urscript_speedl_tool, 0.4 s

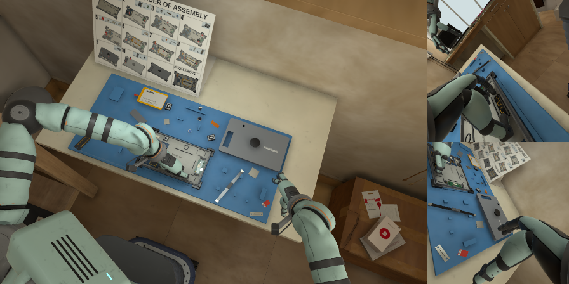R 219 872 177, 0 100 -1, -15 1 99, 81, tips 13 -10 103, 18 89 104, 3 90 105. L -94 982 275, 0 100 0, -93 0 37, 28, tips 12 -12 90, 13 -67 91, 6 -38 53. Base. Camera 996, 3 93 36, 100 -3 0

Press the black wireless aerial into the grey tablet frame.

speedl(in_tool([0.001, -0.001, 0.000, 0.00, 0.00, 0.00]), a=5) # right
rq_move(0) # right
set_thumb([0.000, 0.000, 0.000]) # right
set_index([0.000, 0.000, 0.000]) # right
set_middle([0.000, 0.000, 0.000]) # right
speedl(in_tool([-0.010, 0.000, -0.037, 0.00, 0.00, 0.00]), a=5) # left
rq_move(164) # left
set_thumb([0.003, 0.003, 0.000]) # left
set_index([0.000, 0.000, 0.000]) # left
set_middle([0.000, 0.006, 0.017]) # left
set_base([0.000, 0.000, 0.000])
